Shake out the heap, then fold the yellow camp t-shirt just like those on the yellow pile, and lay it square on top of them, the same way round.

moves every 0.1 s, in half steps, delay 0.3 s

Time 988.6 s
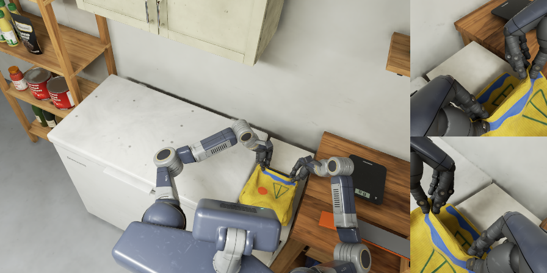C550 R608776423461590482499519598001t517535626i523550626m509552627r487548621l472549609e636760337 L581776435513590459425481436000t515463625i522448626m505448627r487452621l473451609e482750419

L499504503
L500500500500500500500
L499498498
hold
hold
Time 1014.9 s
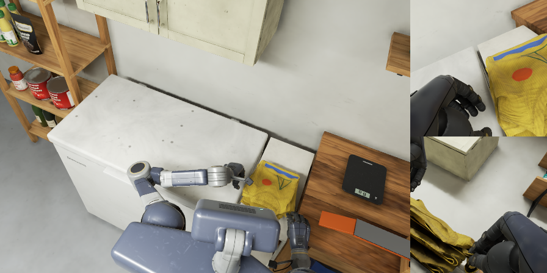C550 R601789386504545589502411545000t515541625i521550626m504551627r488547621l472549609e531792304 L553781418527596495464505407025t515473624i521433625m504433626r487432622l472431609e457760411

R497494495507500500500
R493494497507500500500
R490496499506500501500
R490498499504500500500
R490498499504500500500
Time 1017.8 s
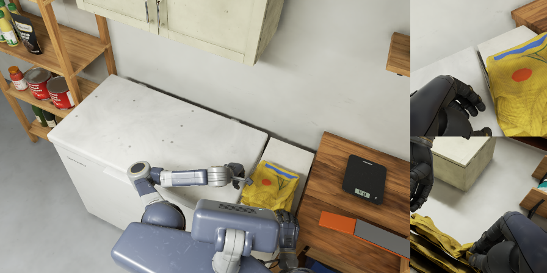C550 R590787388504536593502407536000t515541625i521550626m504551627r488547621l472549609e520782307 L553781418527596495464505407025t515473624i521433625m504433626r487432622l472431609e457761411

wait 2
R501496497t504530485i498485493m500491494r500501500l500501500
Rt502515493i499495497m500499497r499507501l499505500
R499494498t500497498i499508500m500508498r500510500l501509500
R501494497t500489500i497513501m500511500r500514501l501512500
R500496496t501487500i498513500m500510500r500510500l501510500
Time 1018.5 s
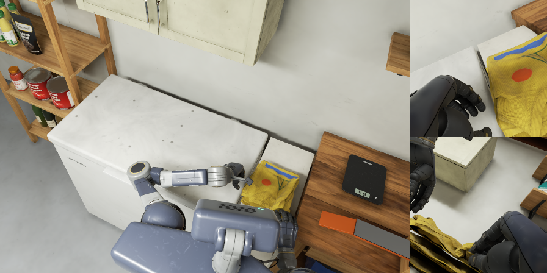C550 R589787388504536593502407536000t515541625i522550626m504551627r488547621l472549609e520781307 L553781419527596495464505407025t515473624i521433625m504433626r487432622l472431609e457760411

R497498492i499508500r500506500l500507500
R495498489t500497500i499502499m500502500e494492506
R495500484i500498499e491488512
R493502481t500502500i500498500r500498500l500498500e493486507
R491502478t500506499i500497500m500499500r500496500l500496500e492488498
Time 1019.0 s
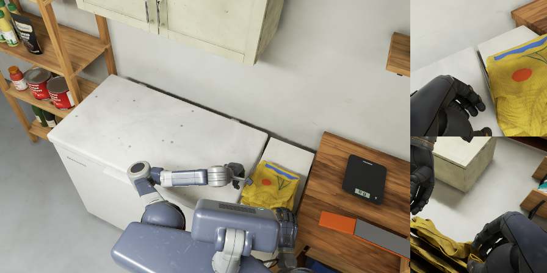C550 R589786387504536593502407536017t515531624i521564626m504563625r487562622l473563609e519780306 L553781419527596495464505407025t515473624i521433625m504433626r487432622l472431609e457760411

R490500476t500501500i500499500r500501500l500501500e489484502
R490496473r500502500l500502500e491482508
R493494474t500497501e493486504
R495494477e497492499
R498496485
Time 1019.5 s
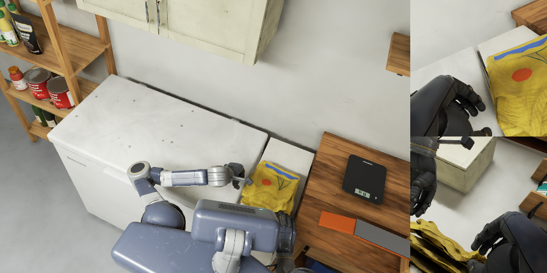C550 R587786382504536593502407536013t515534624i521561625m504562625r487560622l472562609e516776308 L553781418527596495464505407025t515473624i521433625m504433626r487432622l472431609e457760411

hold
hold
hold
R502494496t500492500i500509500m500508500r500508500l500508500e501500509 L498490497500502500500t500508500i500492500m500492500r500492500l500492500
R505486492t500484500i500517500m500513500r500516500l500516500e499494517 L495480496503504501500t500517500i500483500m500483500r500489500l500483500
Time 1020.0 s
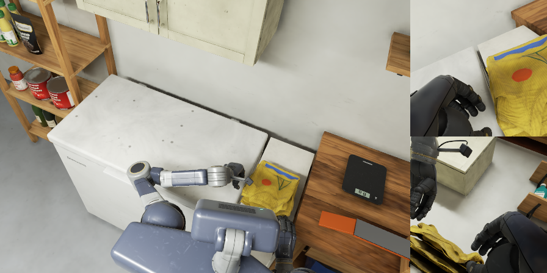C550 R585785378504536593502407536016t515531625i521562625m504562625r487563622l472564609e515774308 L553781418527596495464505407025t515473624i521433625m504433626r487432622l472431609e457760411

R504480488t500476500i500521501m500519501r500524500l498523500e496492512 L492472498505506504500t500524500i500476500m500476500r500482500l499477498
R505476485500502500500t500473500i500526500m500523501r500521501l499522498 L489466497503508505500t500524501i500474500m500480501r500476500l500477495
R508474486t500476499i500522500m500526500r500523500l501519495 L486464497503508505500t500520500i500484500m500481499l500484495
R509474488500502500500t500485500r500516499l502511496 L483468496505510504500i500491499r500486499
R511478488498504501500t500492500i500508500m500511499l501507497 L482472494505510504500i500496500m500493499r500493499
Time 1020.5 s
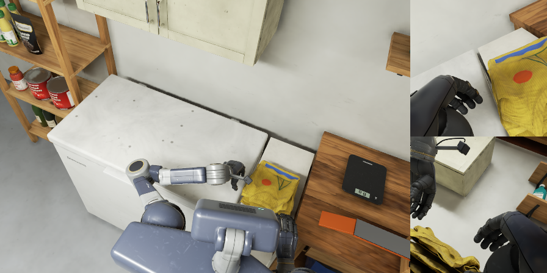C550 R586782377505536593502407536051t515513625i521580626m504578626r487582622l471584610e514772310 L551776419525597496461506408063t515492625i521414626m504414626r487418622l472411609e456758412

R514480489l500504498 L481474496505510504500
R516480488500504500500i500502500 L479476497507510503500
R516482488 L477478498506510501500
R516482488500504500500 L476478496504512502500
R517482489500504500500 L475478494505512504500e472488489
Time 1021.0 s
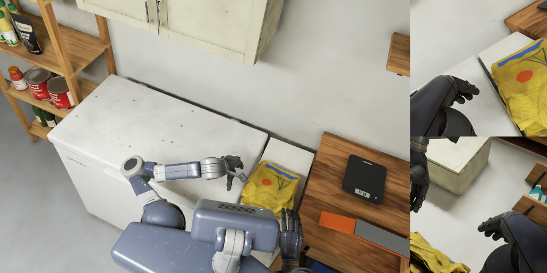C550 R589776374507537592503407537093t515493625i521601626m504601625r487601621l472600605e514772310 L546769418521598498452509413093t515507625i521398626m504399625r487399621l472401605e453753412

R519482488500504500500 L474478495507512503500e470488486
R519482486502504499500 L474478495506512501500e472494482
R519484486502504499500 L472480496506510501500
R520484487501504502500 L469482496507510503500
R522484486501504502500e515516512 L466482495505512504500
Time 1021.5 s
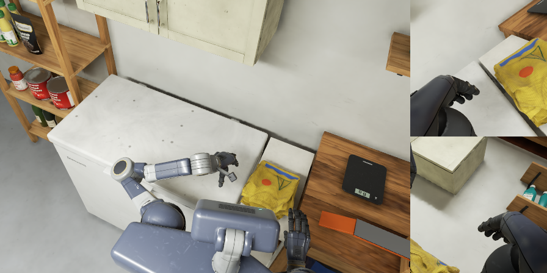C550 R594771371511538592504407537093t515493624i521601626m504601625r487601621l473599605e516774311 L539763418519598501443512419094t515507624i521399626m504399625r487399621l472401605e445751408

R523484484500504500500 L466484495505512504500
R523486484500504500500 L466486498507510503500
R524488485500504500500 L465486496506510501500
R525488484500504500500 L462486495506512501500
R524488482502504499500 L459488495507512503500
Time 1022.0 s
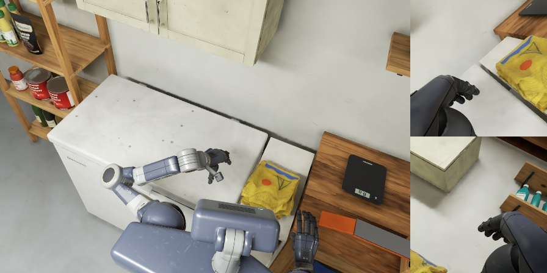C550 R600767368514537592506407537093t515493624i521601626m504601625r487601621l473599605e519779313 L529758418516599505434514426094t515507624i521399626m504399625r487399621l472400605e437751402

R526490481502504499500 L459490495505510504500
R527492483500504500500 L459492495505510504500e472512463
R525494484 L462496495504510502500e477514463
R523494484500502500500 L466496498504508502500
R518496487500504500500 L473498498504506502500
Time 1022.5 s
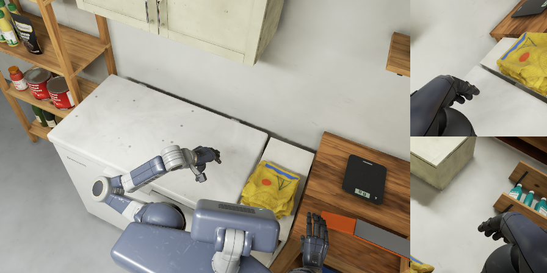C550 R607764364517537591507407536093t515493624i521601626m504601625r487601621l473599605e526786314 L518755417515599508426517434094t515507624i521399626m504399625r487399621l472400605e429756393

R512496493 L482498497503504501500
R507498496
L500500496500502500500
hold
L501498497
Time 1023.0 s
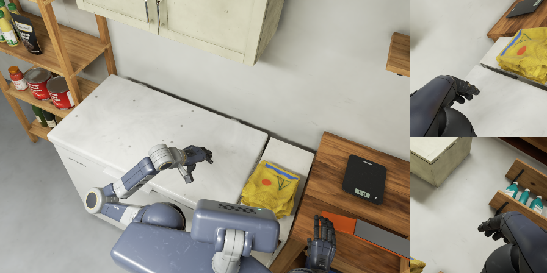C550 R611763361519537591508407537093t515493624i521601626m504601625r487601621l473599605e532791314 L510755417515598511422518439094t515507624i521399626m504399625r487399621l472400605e425760385

hold
hold
hold
hold
hold
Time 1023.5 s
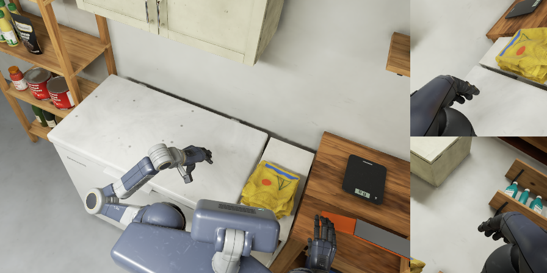C550 R611763361519537591508407537093t515493624i521601626m504601625r487601621l473599605e532791314 L510755417515598511422518440094t515507624i521399626m504399625r487399621l472400605e425760385

hold
hold
hold
hold
hold
